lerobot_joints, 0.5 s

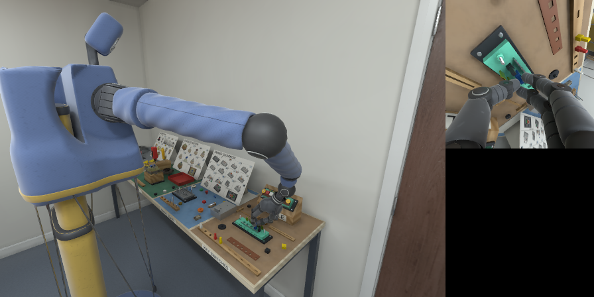R joints 73 73 -105 94 -55 24 -29, 580 -509 67, -11 51 -85, -73 54 42, 0, tips 0 -11 176, 15 13 178, -15 4 176. Torso joints 911. Base. Camera -179 -1102 720, 64 72 -26, 75 -67 -1
{"j1.pos": 73.1, "j2.pos": 73.2, "j3.pos": -104.8, "j4.pos": 93.9, "j5.pos": -55.2, "j6.pos": 24.3, "j7.pos": -29.2, "grip.pos": 0, "thumb_x.pos": 0.0, "thumb_y.pos": -10.6, "thumb_z.pos": 176.1, "index_x.pos": 15.2, "index_y.pos": 12.6, "index_z.pos": 178.5, "middle_x.pos": -15.2, "middle_y.pos": 3.6, "middle_z.pos": 176.0, "t1.pos": 911.5, "forward.pos": 0.0, "left.pos": 0.0, "turn_left.pos": 0.0}

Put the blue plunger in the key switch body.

{"j1.pos": 73.1, "j2.pos": 73.2, "j3.pos": -104.8, "j4.pos": 93.9, "j5.pos": -55.2, "j6.pos": 24.2, "j7.pos": -29.2, "grip.pos": 14, "thumb_x.pos": 0.0, "thumb_y.pos": -24.4, "thumb_z.pos": 176.4, "index_x.pos": 15.2, "index_y.pos": 20.6, "index_z.pos": 178.4, "middle_x.pos": -15.2, "middle_y.pos": 18.6, "middle_z.pos": 178.1, "t1.pos": 911.5, "forward.pos": -0.1, "left.pos": 0.0, "turn_left.pos": 0.0}
